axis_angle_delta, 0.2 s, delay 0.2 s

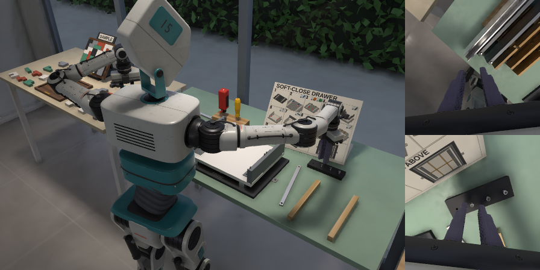R 510 -549 51, 0 0 -100, -65 -76 0, 24. L 330 361 213, 0 0 -100, 65 -76 0, 32. Base. Camera -817 -703 1027, 72 42 -56, 48 -88 -4

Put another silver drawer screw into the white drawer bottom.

right position: 0.0 0.1 -2.7; rotation: -0.84 0.54 0.01 0.5
left position: 0.0 0.0 0.0
base: 0.0 0.0 0.0
